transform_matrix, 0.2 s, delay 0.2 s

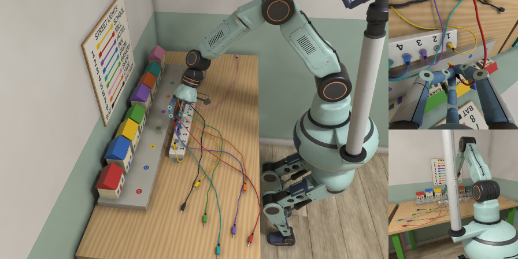R 547 117 904, 30 48 -83, 47 68 56, 2, tips 0 -4 143, 11 2 146, -11 3 146. Base. Camera 327 1078 1790, 11 -71 -69, -99 -13 -2
matrix: -0.829 0.473 0.298 0.547 0.559 0.678 0.477 0.117 0.024 0.562 -0.827 0.904; gripper: 0.002; thumb: 0.000 -0.004 0.143; index: 0.011 0.002 0.146; middle: -0.011 0.003 0.146
base: 0.000 0.000 0.000

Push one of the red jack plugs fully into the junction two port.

matrix: -0.829 0.473 0.298 0.559 0.558 0.678 0.478 0.124 0.024 0.563 -0.826 0.906; gripper: 0.007; thumb: 0.000 0.006 0.136; index: -0.012 -0.007 0.131; middle: 0.012 -0.007 0.131
